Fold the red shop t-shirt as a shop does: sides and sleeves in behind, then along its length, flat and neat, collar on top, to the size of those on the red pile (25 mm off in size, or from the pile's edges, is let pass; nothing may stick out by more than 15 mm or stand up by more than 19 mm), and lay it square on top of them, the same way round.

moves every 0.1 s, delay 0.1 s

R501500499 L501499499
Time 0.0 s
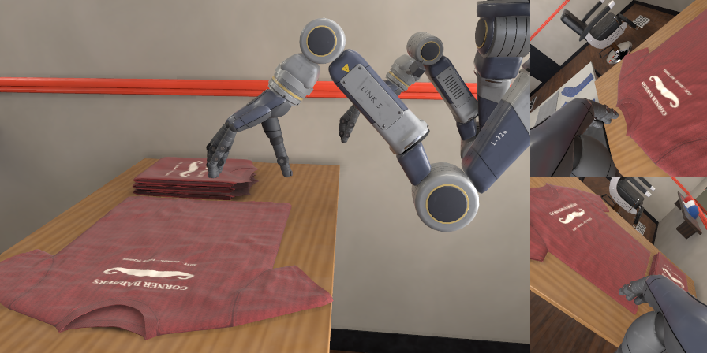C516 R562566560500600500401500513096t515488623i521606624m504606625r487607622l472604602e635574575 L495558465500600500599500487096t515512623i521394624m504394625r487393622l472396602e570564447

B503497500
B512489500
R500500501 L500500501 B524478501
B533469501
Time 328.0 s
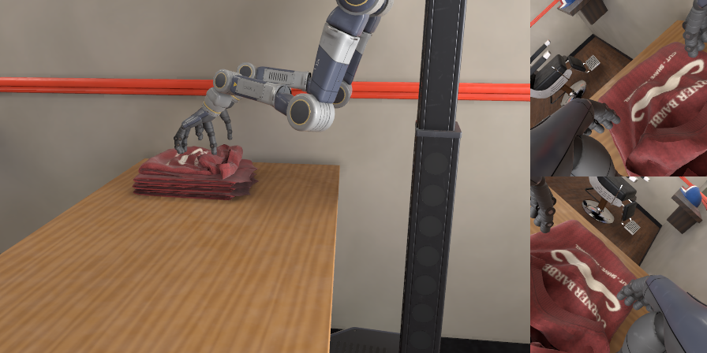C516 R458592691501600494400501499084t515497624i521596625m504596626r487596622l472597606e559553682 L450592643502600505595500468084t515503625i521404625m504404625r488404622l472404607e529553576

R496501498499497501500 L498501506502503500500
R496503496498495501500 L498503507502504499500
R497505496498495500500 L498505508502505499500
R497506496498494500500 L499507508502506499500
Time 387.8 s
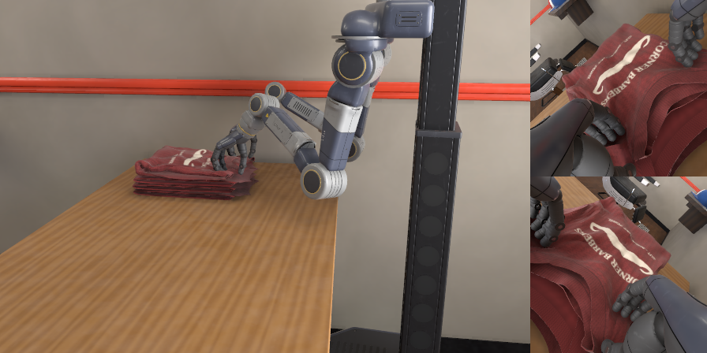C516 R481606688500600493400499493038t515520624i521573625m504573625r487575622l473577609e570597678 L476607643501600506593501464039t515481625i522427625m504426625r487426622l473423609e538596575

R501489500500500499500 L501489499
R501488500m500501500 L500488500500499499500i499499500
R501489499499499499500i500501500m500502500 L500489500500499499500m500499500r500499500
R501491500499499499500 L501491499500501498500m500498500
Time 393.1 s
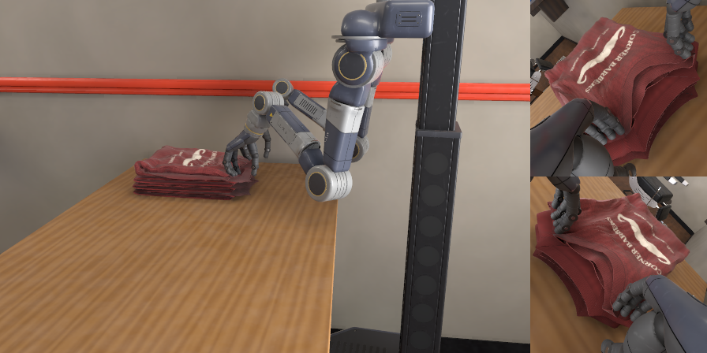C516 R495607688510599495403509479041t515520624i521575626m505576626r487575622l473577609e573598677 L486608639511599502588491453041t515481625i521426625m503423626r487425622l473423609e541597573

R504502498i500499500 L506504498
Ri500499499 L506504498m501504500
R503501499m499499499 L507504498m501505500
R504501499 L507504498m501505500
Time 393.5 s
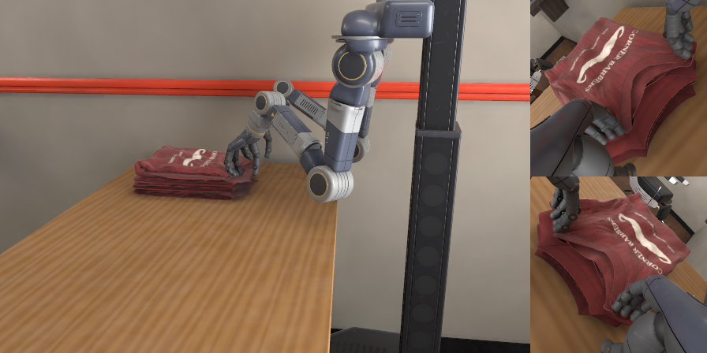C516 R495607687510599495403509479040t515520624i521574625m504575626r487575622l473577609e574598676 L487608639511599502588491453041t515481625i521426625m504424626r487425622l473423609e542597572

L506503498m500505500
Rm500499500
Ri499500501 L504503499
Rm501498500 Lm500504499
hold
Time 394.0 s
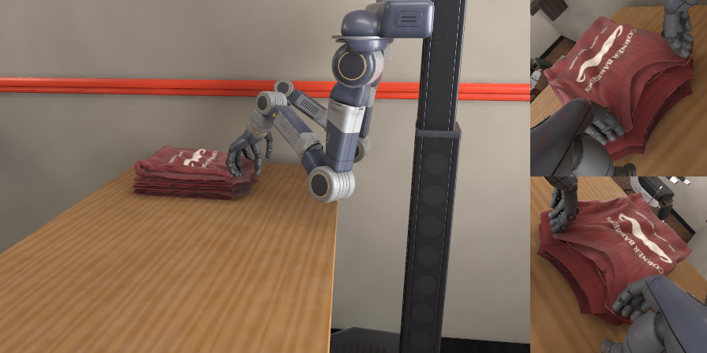C516 R496608687511599495403510479040t515520624i521574626m504575625r487575622l473577609e574598676 L488608639512599501588490453040t515481625i521426625m504426626r487425622l473423609e543597572

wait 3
Lm500502500
hold
Li501499501m501501501
Ri500499499m499500501
hold
hold
Ri501500500m500501500
Ri500501500 Lm499500500
Li500499499
R501498500 L502500500
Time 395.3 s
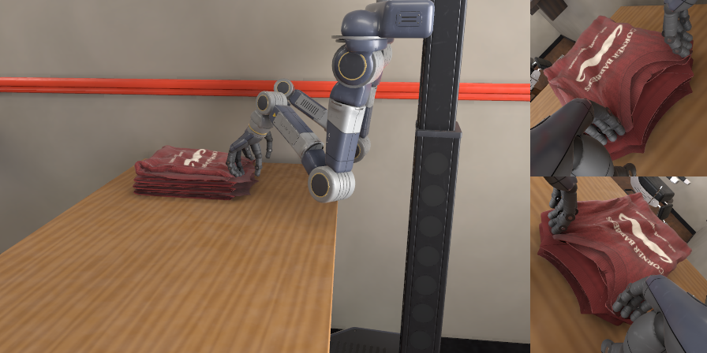C516 R496608687511599495403510479039t515520624i521574625m504574625r487575622l473577609e574598676 L488608638512599501588490453039t515481625i521426626m504427625r487425622l473423609e543597572

R501493500 L502495499
R501487500500500499500m500501500 L501489499r500500499
R501484499 L500484499i500501500m500499500
R500482499500501500500 L500482500501499500500
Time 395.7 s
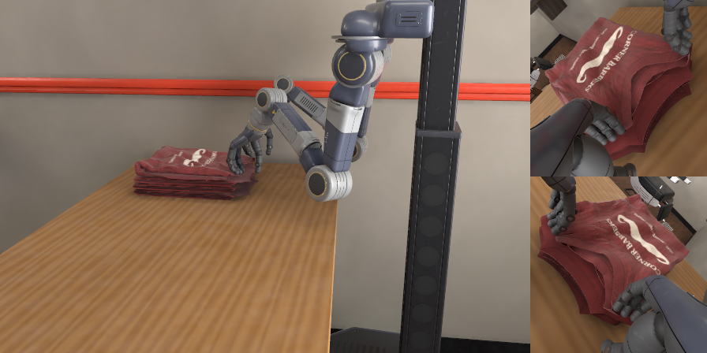C516 R496603687512599495403511479040t515520624i521574625m504575625r487575622l473577609e571597678 L489604638513599501588489453040t515481625i521425625m504427625r487425621l473423609e540597574

R499480500500502502500m500499500 L499480499501498501500
R496479502500503503500 L496479498501498503500
R492479504499503504500 L492478497502497504500
R489479506499503504500 L488479497502496504500
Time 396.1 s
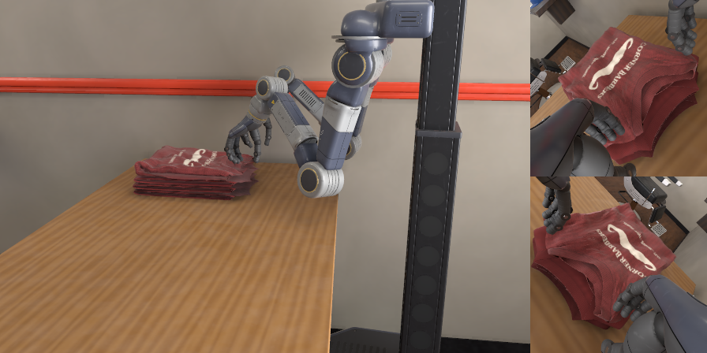C516 R494594688508600494402507483039t515520624i521574625m504574625r487575622l473577609e566596681 L486595638509600504590493456040t515481625i521426625m504426625r487425621l473423609e535595576

R486479508499504504500 L485480496502496504500
R484480508499504505500 L483480496502496504500
R484482507500504505500 L483482496502496504500
R484484506501504505500 L483484497501496505500
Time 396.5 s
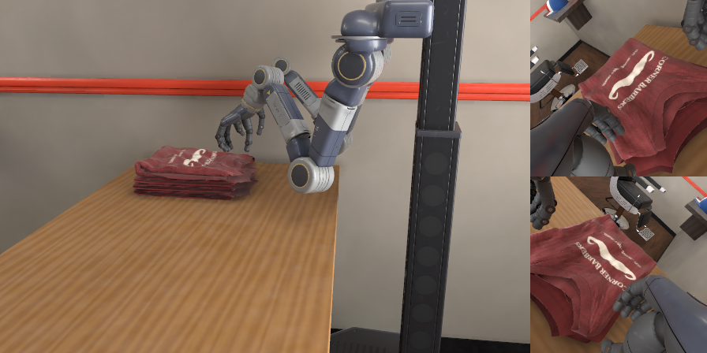C516 R486585692500600493401499490039t515520624i521574625m504574625r487575622l473577609e558593685 L478586637502600507593501462040t515481625i521426625m504426625r487425621l473423609e529593579

R484486506500504505500 L483486497501496505500
R484487506500504505500 L482487497501497505500
R483488506500503505500 L482489497501497505500
R484490505501503505500 L483490498501497504500
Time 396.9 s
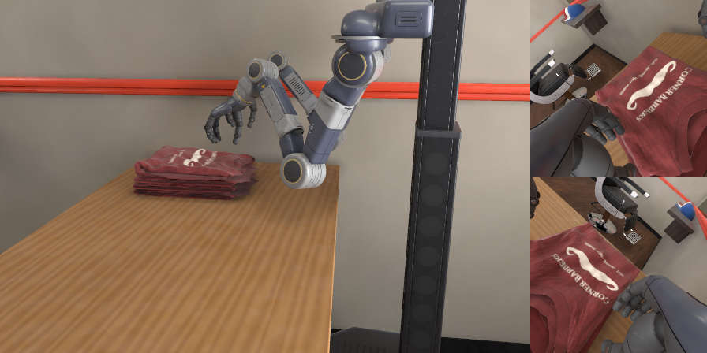C516 R479580695493600493400493494039t515520624i521574625m504574625r487575622l473577609e553590687 L470581636495600508594507467040t515481625i521426625m504426625r487425621l473423609e525591580

R485492505501503504500 L484491498501497504500
R486493504500503503500 L485493498501497504500
R489495503500502503500 L488495498501498503500
R493497502 L492497499
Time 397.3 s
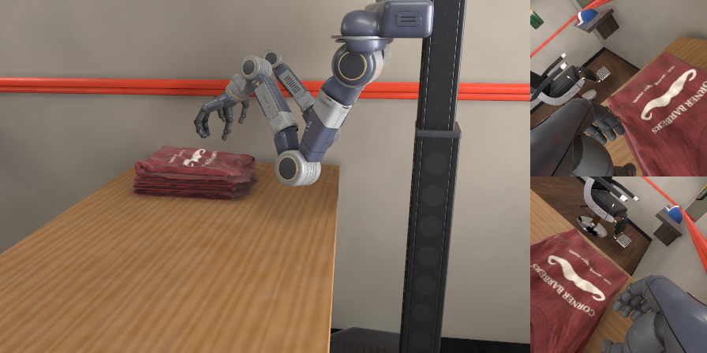C516 R472577697488599494401488498039t515520624i521574625m504574625r487575622l473577609e550589688 L463578635490599509595512470040t515481625i521426625m504426625r487425621l473423609e522589581

R497498501
R500499500500500501500
hold
hold
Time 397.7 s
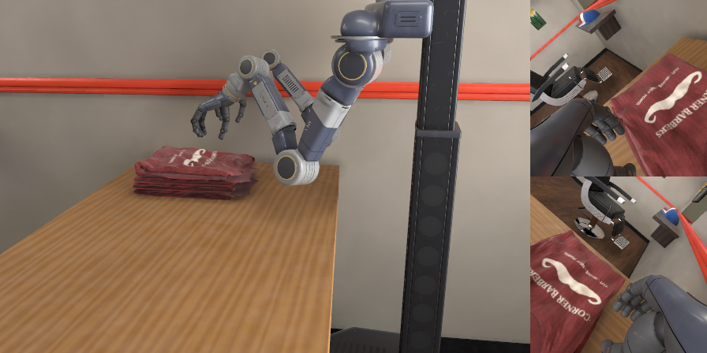C516 R471577698487599494401487498039t515520624i521574625m504574625r487575622l473577609e550588688 L462578635490599509595513470040t515481625i521426625m504426625r487425621l473423609e521589581

R501499499
Li500499500
Lt515493500i500488501m500495501r500499501
Lt540474493i502470498m500483503r499487502l499496500
Lt551453478i504449485m500448496r498463498l495485497
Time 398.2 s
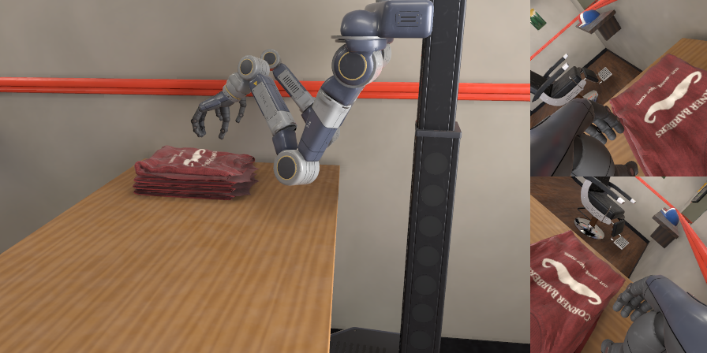C516 R471577697487599494401487498039t515520624i521574625m504574625r487575622l473577609e550588688 L462578635490599509595513470042t533473625i522413626m504419627r487422622l472422609e521589581

Lt537439461i505446473m501432480r496447487l491472491
Lt502438455i503466479m501445475r496447476l490464481
Li501486489l493471481
Lt487481486i501493493m500491491r499486488
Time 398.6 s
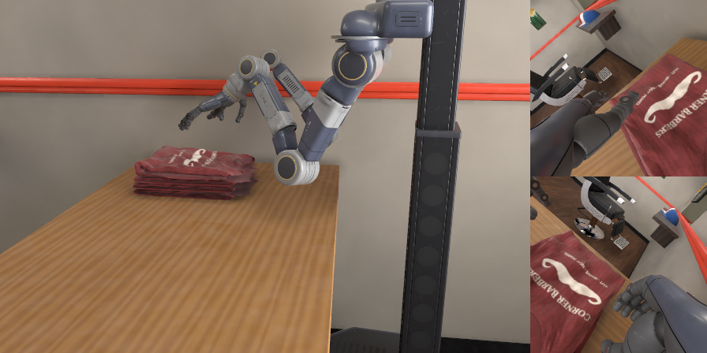C516 R471577698487599494401487498039t515520624i521574625m504574625r487575622l473577609e550588688 L462578635490599509595513470031t564402578i526362602m504350606r483360603l462384593e521589581

Lt493494496m500496496r500495495l498493493
Lt496498500
Rt515506500i501511501m500505501r500501500
Rt541527492i502534496m500526503r499512501l498504500
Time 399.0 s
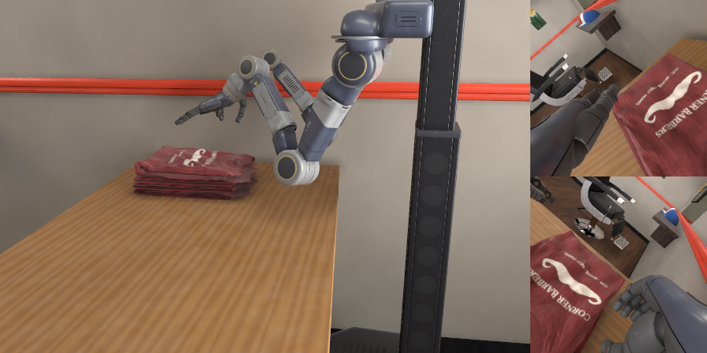C516 R471577698487599494401487498041t524523625i521581626m504577626r487575622l473577609e550588688 L462578635490599509595513470030t556396575i527357597m504346602r483355598l460377586e521589581

Rt551548477i505556482m500549497r498532499l495512498 Ll500500499
Rt536562461i505552475m500564482r497552489l491529490
Rt504560456i504533478m501548479r497550481l490538480 Lt501500500
Rt487539470m501528481r497535479l493531479
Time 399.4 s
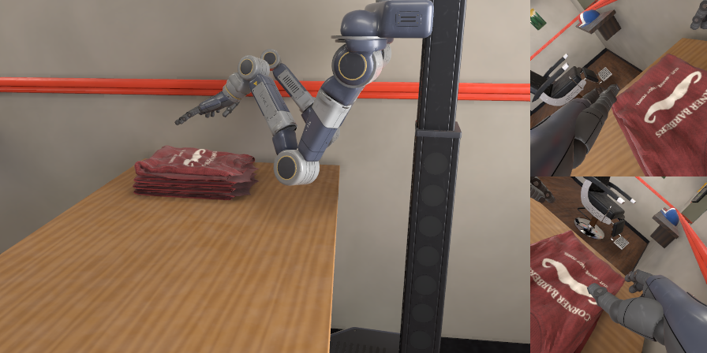C516 R471577697487599494401487498034t569593581i526639601m504645611r484632609l462612596e550588688 L462578635490599509595513470030t556396575i527357597m504346602r483355598l460378585e521589581

Rt484519487i501506494m500512488r499513490 Lt501500500
Rt491505498r499508492l499506494 Lt499500500
R500500499t496502500i500502498m500503497l499502497 L499500499500500501500
R495502500501500501500 L494501500
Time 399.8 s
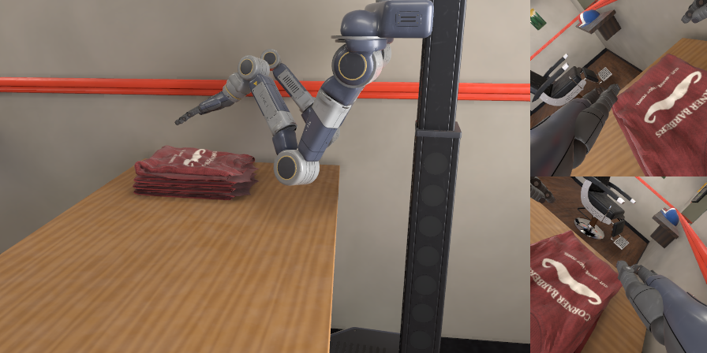C516 R471577698487599494401487498030t556603575i527643597m504653602r483643599l460623585e550588688 L462578635489599509595513470030t555396575i527357597m504346602r483355598l460378585e521589581

R489504501501500502500l499501498 L489504501500500502500
R485506501501499503500r500501499l499502498 L485506502500501503500
R482508501501499504500t500501499l500502498 L482508503500501504500
R479510501501499504500l500502498 L479510503500501505500
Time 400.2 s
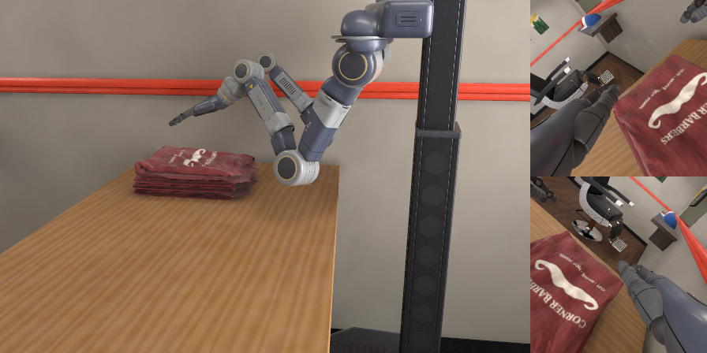C516 R463581698482598495402482497030t556604574i527643597m504653602r482645597l460623585e550588687 L454581637485598509594517469030t555396575i527357597m504346602r483355598l460378585e521589580

R478512501501499505500l500501498 L477511504500501505500
R477513501501498505500t501500500 L476513504501501506500
R476515501501498505500 L476514505501502506500
R475516501502499506500t499500500l500501499 L476516505500502506500
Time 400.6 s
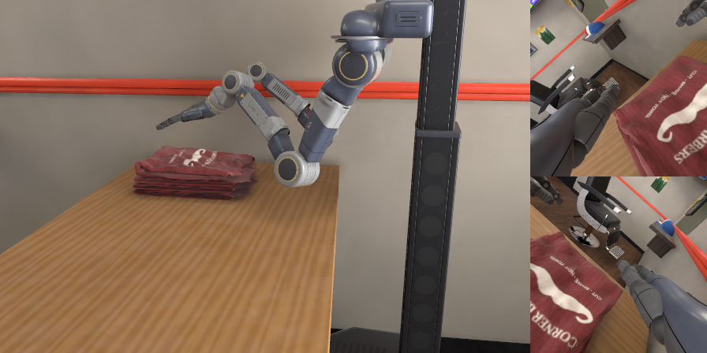C516 R451587699476597496403475494030t558603574i527643597m504653602r482645597l460622587e549588687 L443587639477597510591525467030t555396575i527357597m504346602r483355598l460378585e522590579

R476518500502499506500t497501500 L476516505501501506500
R477519500501498506500t496501500l500502498 L478518505501501506500
R477519500501498505500t499500500l499502498 L479519506501501505500
R478520499500499504500 L480519506501502504500
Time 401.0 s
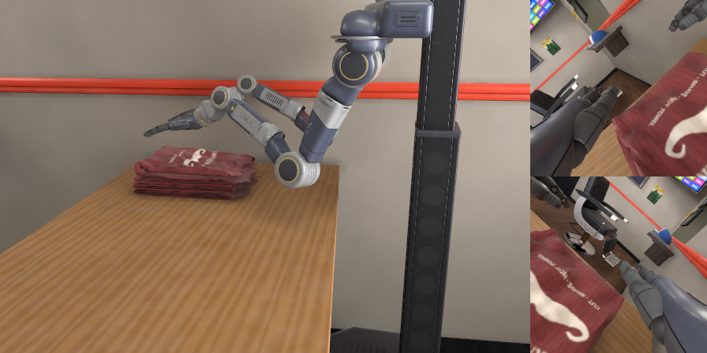C516 R442594700469595497405469491029t554605574i527643597m504653602r482645597l460624585e548588686 L433594642471595511589531466030t555396575i527357597m504346602r483355598l460378585e522590578

R480521498500499503500 L480519506501502503500
R482520498500499503500l500499500 L483520506501501503500
R484519497500499503500l501499501 L485520506501501503500
R486519497500500503500 L488518506501501502500
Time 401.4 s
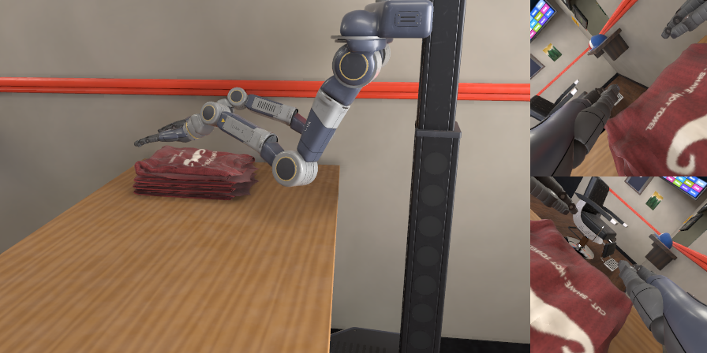C516 R433604699466594496407465490030t555604574i527643597m504653602r482645597l460623584e546587686 L425604645467594513587535464030t555396575i527357597m504346602r483355598l460378585e520589579

R488517497500499503500 L489516505501501502500
R490514497 L491514504
R492511497 L494511503501500502500
R496506498500500501500 L497506501
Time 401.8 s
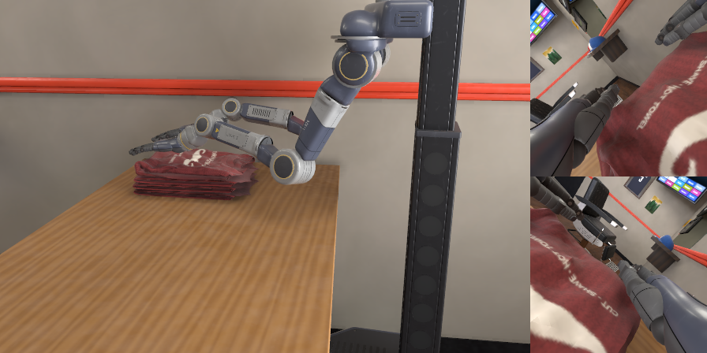C516 R428611698463593496408463489030t555604574i527643597m504653602r482645597l461623585e544586686 L420610647465593514585537464030t555396575i527357597m504346602r483355598l460378585e519588580

hold
hold
hold
R501501500 L501501500
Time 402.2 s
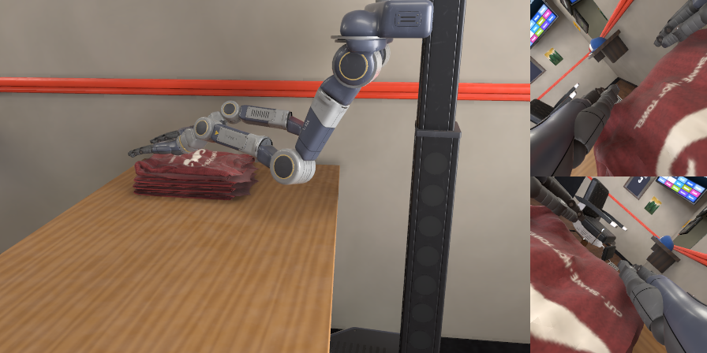C516 R427611698463593496408463489030t555604574i527643597m504653602r482645597l461623585e544586686 L420611647465593514585538464030t555396575i527357597m504346602r483355598l460378585e519588580

R500503500 L500503500
R500505500 L500505500
R500505499 L499506500
R500506499 L499508500
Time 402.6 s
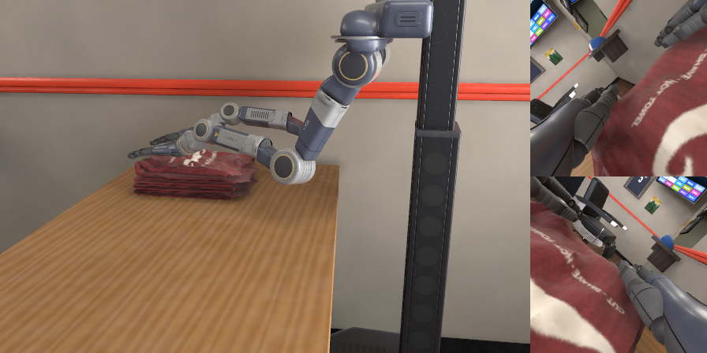C516 R427613698463593496408463489030t555604574i527643597m504653602r482645597l461623585e544586686 L419613647465593514585538464030t555396575i527357597m504346602r483355598l460378585e519588580

R499507499 L499507500501501499500
R499507500 L500508500
R500507500 L499508500500500500500
R500507499 L499508500
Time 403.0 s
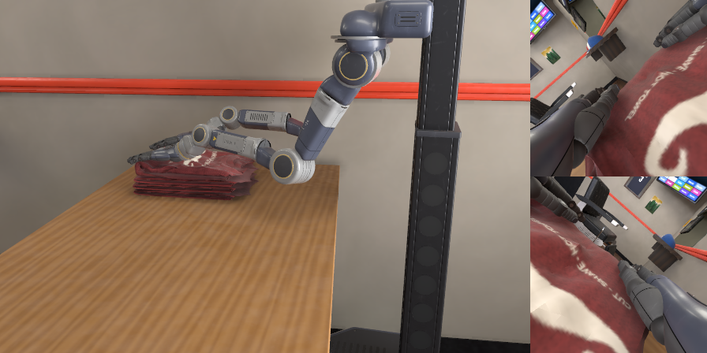C516 R426617698463593496408463489030t555604574i527643597m504653602r482645597l461623585e544585686 L419617647466593515585537463030t555396575i527357597m504346602r483355598l460378585e519588580

R500506499 L500506500
R500504500 L500505500
R500503500 L500504500
R500502499 L500502500
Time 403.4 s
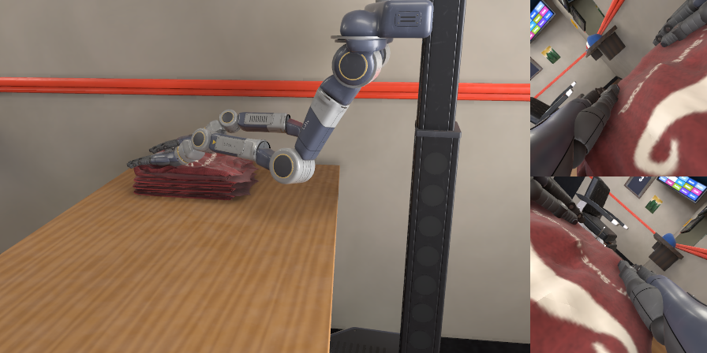C516 R426620698463593496408463489030t555604574i527643597m504653602r482645597l461623585e544585686 L418620647466593515585537464030t555396575i527357597m504346602r483355598l460378585e519588580

hold
hold
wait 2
R501501500 L502502499
R502503500 L502505499
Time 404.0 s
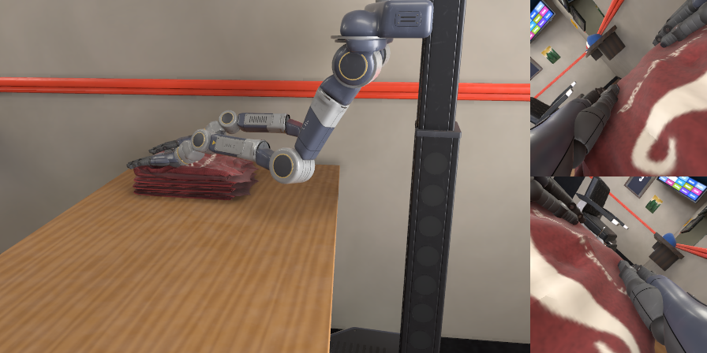C516 R426620698463593496408463489030t555604574i527643597m504653602r482645597l461623585e543585686 L418620647466593515585537463030t555396575i527357597m504346602r483355598l460378585e519588580

R502503500 L502506499
R501503499 L502506499
R501503499 L501506499
R501502499 L501507499r500500499
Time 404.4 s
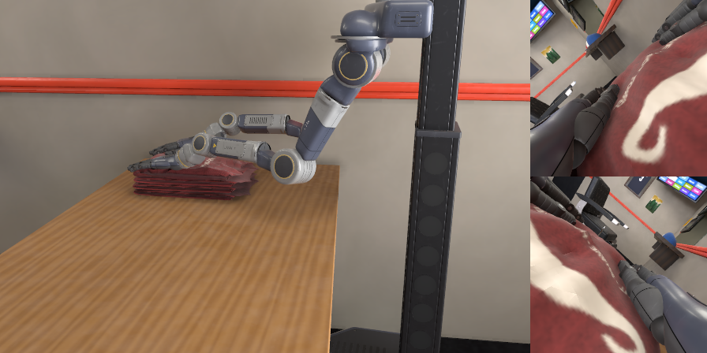C516 R426621698463593496408462489030t555604574i527643597m504653602r482645597l461623585e544585686 L418623647465593515585538464030t555396575i527356596m504346602r483355597l460378585e519588580

R502502500 L501507499t500499500
R501502500t500500501 L502508499r500500498
R501502500 L502508498i499502502m500501500r499500499
R501502499 L501508498t501500500i499502503r499500498
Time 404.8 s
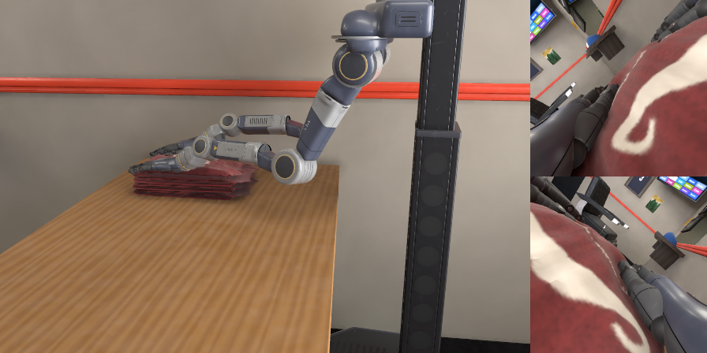C516 R426622698463593496408462489030t556604574i527643597m504653602r482645597l461623585e544585686 L419624648464592515585539463030t555396574i528355595m504346602r483356599l460378585e520588580

R501502499 L501507498t501500500r499500498
R501503499 L502507497i499502503r500500497
Rt501500500 L502508497t499500501i499503503r499499495
R500502500 Lt501501501r499497493
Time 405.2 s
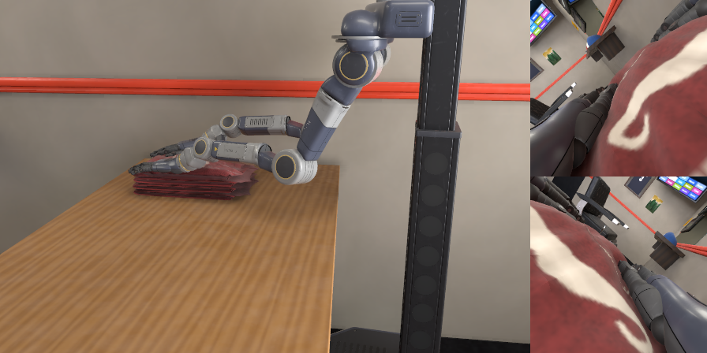C516 R426623698462593496408462489030t556604574i527644596m504653602r482645597l461623585e544586685 L419625648464592516585539463029t556395573i527355596m504347602r482356597l460378585e520588580

Rt502499500 Lr499497494
Rt497501500 Lt502502501i499503503r500500501
Rt498501501 Lt501501502r501502504
Rt500500501 Lr501502505
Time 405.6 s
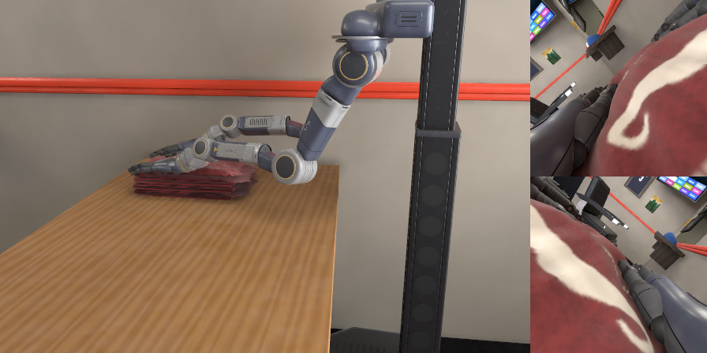C516 R426623698462593496408462489029t555604574i527644596m504653602r482645597l461623585e544585686 L419625648465592516585539464029t556396573i527357596m505347602r482354594l460378585e520588580

Ri499499501 Li498503503m500500501r501502504
hold
Rt499500500 Lt500501502r500501502
Rt500500501i500499501 Li499502503
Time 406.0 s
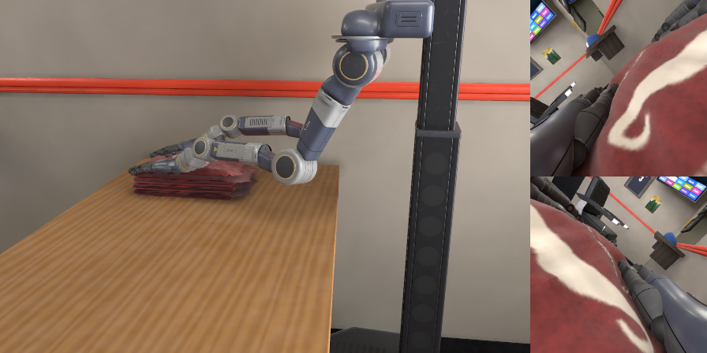C516 R426623698462593496408462489029t555604574i526644597m504653602r482645597l461623585e544585686 L419625648465592516585539464029t556396574i526357597m505346602r483355597l460378585e520588580

R501501499
Lt501501502m499500500
Rt498501500 Li500502503
Rt496501500 Lt502502502
hold
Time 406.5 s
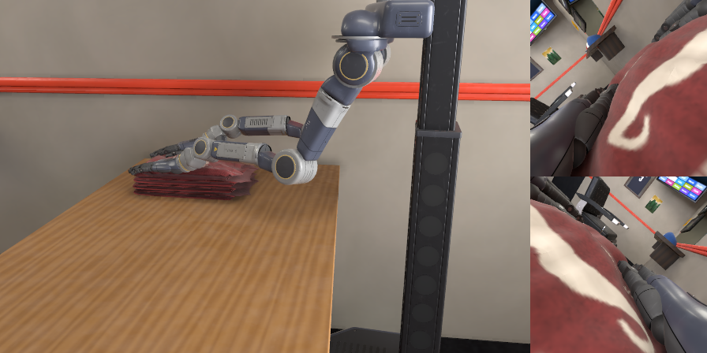C516 R426623698462593496408462489029t555604574i526643597m504653602r482645597l461623585e544586685 L419625648464592516585539464030t556396574i526356597m504346602r482355598l460378585e520588580

Rt500500501 Lt500501502i500502503
Rt503499500 Li500503503
Rt504498500i501499501
Lt499501501
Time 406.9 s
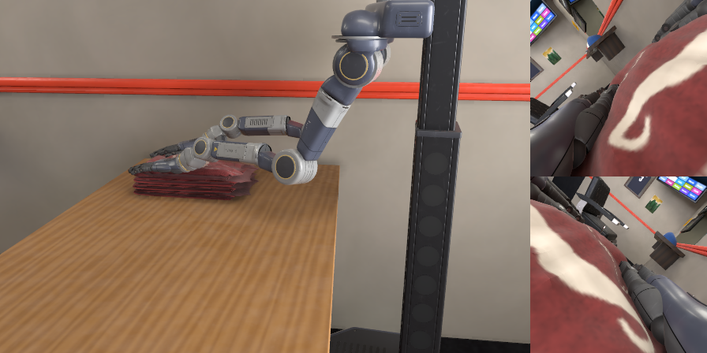C516 R426623698462593496408462489029t555604574i527643597m504653602r482645597l461623585e544586686 L419624648464592516585539464030t556397575i527356597m504346602r482355598l460378585e520588580

Li500503502m501500500
Li500503502
Lt501500500i500503501
Ri499500500
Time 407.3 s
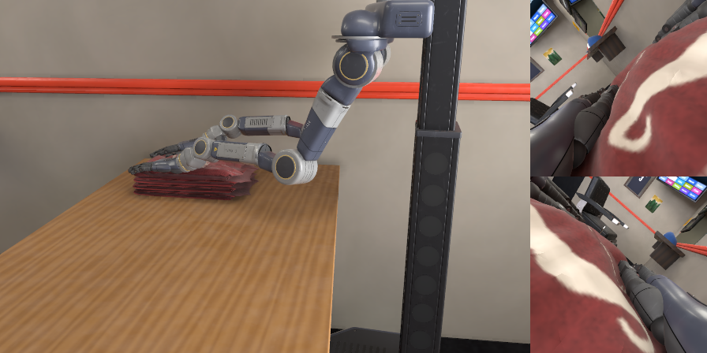C516 R426623698462593496408462489030t555604574i527643597m504653602r482645597l461623585e544586686 L418624648464592516584540464030t555397575i527357597m505346602r482355598l460378585e520589580

Rt501500501 Li499502499r499500500
Lt501501501
hold
Li500500501m499501500r500501500
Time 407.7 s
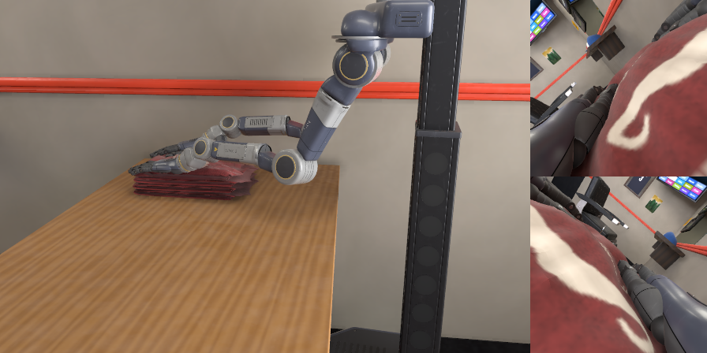C516 R426623698462593496408462489030t556604574i527643597m504653602r482645597l461623585e544586686 L419625648465592516585539464029t556396574i526358596m505346602r482355597l460378585e520588580

hold
Rt501499501 Li500500502
L501506498t500501502i500501503
Li500502503
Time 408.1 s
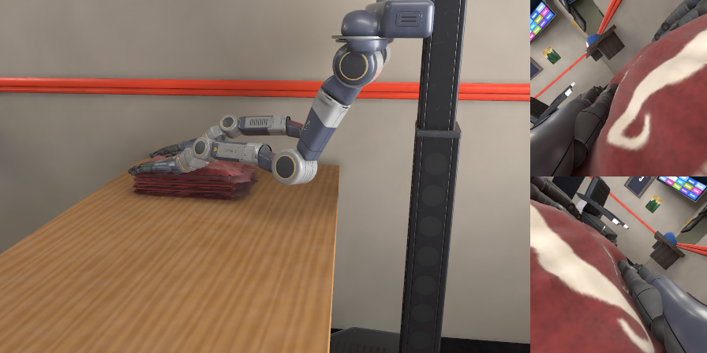C516 R426623698462593496408462489030t556604575i527643597m504653602r482645597l461623585e544586685 L419625648465592516585539464029t556396574i526356596m504347602r482356597l460378585e520588580

R501503500 L501508498
R501504500 L501510497
R501505500t500500501i500500501 L501510497
L501511497
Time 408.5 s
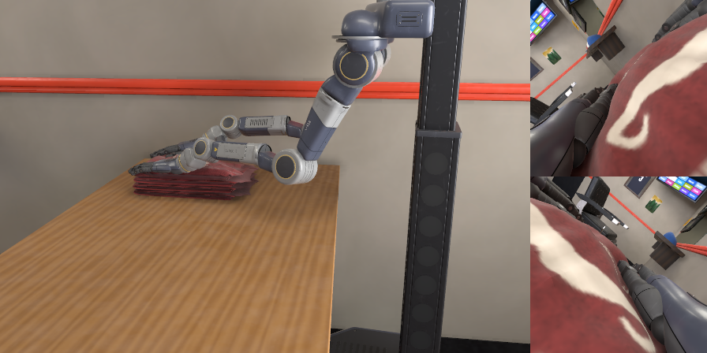C516 R426624698462592496408462489030t556604575i527644596m504653602r482645597l461623585e544586686 L419625648464592516585539464029t556396574i526357597m504347602r482356597l460378585e520588580

R501505499t501499500 L502512497i501502502
R501507499i501500500 Lt500502502r501500501
Rt500500501 L502513497
R501507499
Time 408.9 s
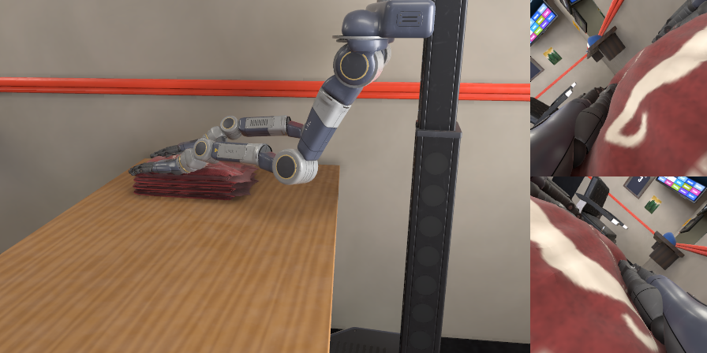C516 R426624698462592495408461490031t556604573i527646595m504654602r482645597l461623585e544586685 L419625648464592517585540464028t555396573i527357596m504347602r483355597l460378585e520588581

R501508499i500499501 L502513497t501502503m501500500
Lt502502503i500501503
R502508500t500499502 Lr499501501
R502509500 L502514497t501502503
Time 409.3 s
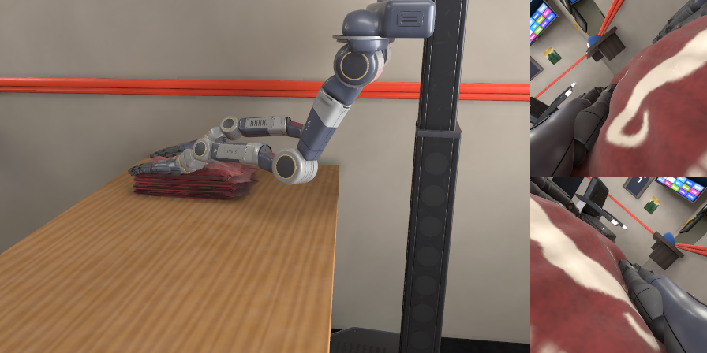C516 R426624698461592495409461490030t556604573i527645596m504654602r482645597l461623585e544586686 L419625648464592517585540464029t556396574i527356596m505347602r483355597l460378585e520588581

Rr500499501
R501510499 Lt501502503
Rt501498503i501499499
R502510500i501499499 Lt501502503i500503504
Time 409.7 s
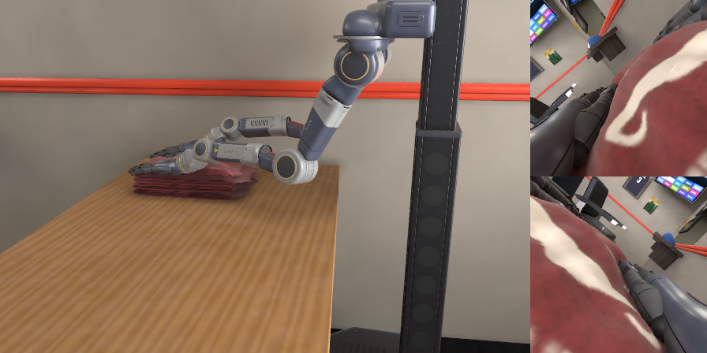C516 R426625698461592495409460490030t556604574i527645596m504654602r482645598l461623585e544585685 L419625648464592517584540464030t556396574i527355596m505347602r482355597l460378585e520588581

Ri501500498 Lt500502503
Rt501498503i501501497 Li500504504r500501501
Ri501502496
Rt499498503i501502495 Li500504503
Ri501503494 L503515497497500497500i500504503
Ri501503493r500500499 Li500503502
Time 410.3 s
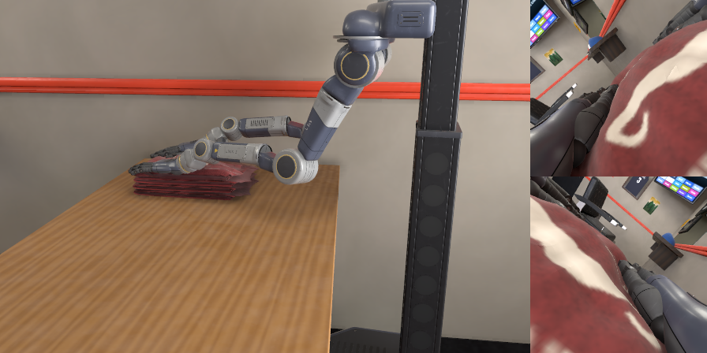C516 R426625698461592495409461490031t556604574i527646594m504654602r482644598l461623585e544585686 L419625648463591518584541464030t555396575i527356596m505347602r482356598l460378585e520588581

R502507499i501503493 L503512497i500503502r499500500
R502501499i501503493 L503506497i500503501
R502495499501499497500i500502494 L502500497496500496500
R501488499i500502494r500500501 L501492498i500502499
